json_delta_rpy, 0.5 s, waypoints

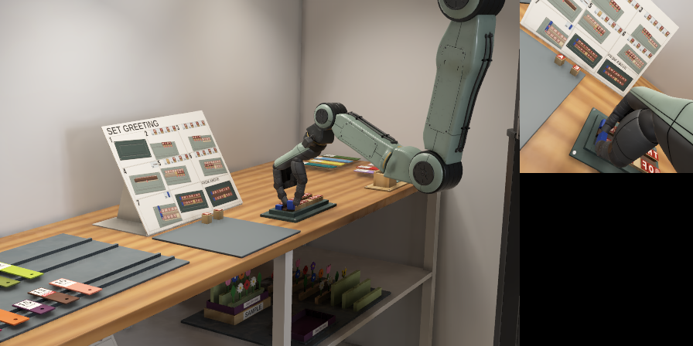R 444 -345 904, -5 3 -100, 78 -62 -6, 5, tips 20 39 148, 21 73 150, 8 53 78, -14 51 70. Base. Camera 586 1801 1419, -3 -98 -20, -100 2 1

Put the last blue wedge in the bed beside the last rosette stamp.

{"arm": {"position": {"x": 1.0, "y": -0.6, "z": -5.6}, "rotation": {"roll": -2.1, "pitch": -2.9, "yaw": 0.0}, "grip": 0.00, "thumb": {"thumb_x": 0.6, "thumb_y": 4.8, "thumb_z": -1.2}, "index": {"index_x": 0.4, "index_y": -5.6, "index_z": -1.7}, "middle": {"middle_x": -0.1, "middle_y": -0.1, "middle_z": 0.1}, "ring": {"ring_x": 0.0, "ring_y": 0.1, "ring_z": 0.0}}, "base": {"forward": 0.1, "left": 0.1, "turn_left": 0.0}}
